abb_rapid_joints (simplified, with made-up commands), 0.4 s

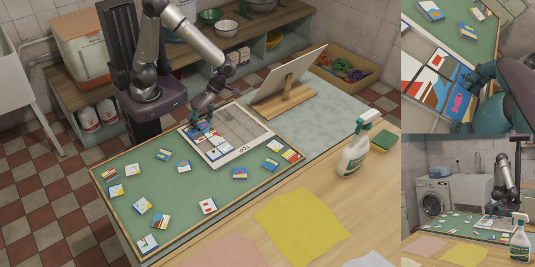R joints -35 18 -1 112 -34 80 140, 386 80 39, 0 -11 -99, -1 -99 11, 47, tips 15 16 125, 24 78 126, 7 78 126, -10 43 56, -22 42 51. Torso joints 511. Base. Camera 1216 -446 950, -60 37 -70, 57 82 -5
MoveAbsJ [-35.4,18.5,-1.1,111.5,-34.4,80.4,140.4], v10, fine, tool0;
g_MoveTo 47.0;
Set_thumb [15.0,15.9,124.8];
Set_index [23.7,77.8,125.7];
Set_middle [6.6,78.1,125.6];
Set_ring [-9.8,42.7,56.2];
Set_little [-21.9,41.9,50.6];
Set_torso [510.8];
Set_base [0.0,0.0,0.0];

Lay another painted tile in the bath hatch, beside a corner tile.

g_MoveTo 59.0;
Set_thumb [15.0,10.1,124.7];
Set_index [23.7,83.2,125.6];
Set_middle [6.6,83.5,125.5];
Set_ring [-9.7,40.9,60.2];
Set_little [-21.9,40.9,53.6];
Set_base [-0.1,-0.1,0.0];
